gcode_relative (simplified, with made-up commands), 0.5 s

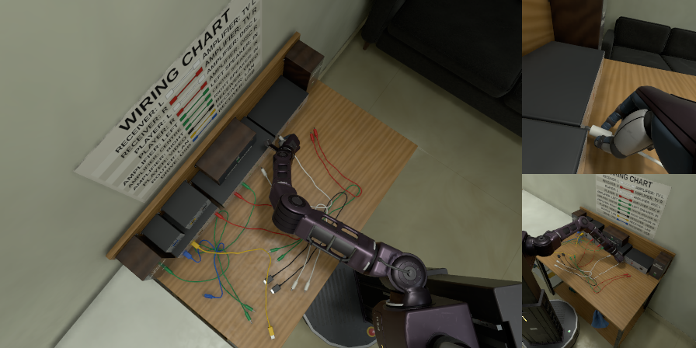R 269 -675 41, 25 -43 -87, -86 -51 0, 3, tips 13 28 105, 13 49 106, 6 37 54, -8 35 49, -18 34 44. Base. Camera 410 -252 1240, -3 -24 -97, -99 14 0

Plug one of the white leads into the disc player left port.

G91 G1 X-19.4 Y5.7 Z17.8 A0.1 B0.1 C6.2 S0.0
